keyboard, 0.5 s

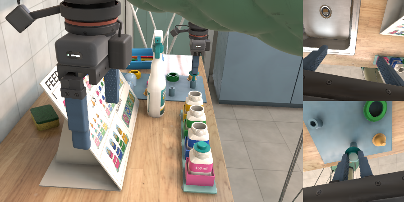R 171 439 1066, 0 100 0, 6 0 100, 21. L -69 223 369, 0 100 0, 20 0 98, 110. Base. Camera 1430, 1 48 88, 100 -2 0

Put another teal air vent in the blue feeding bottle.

R> a2 r85 s25 x6
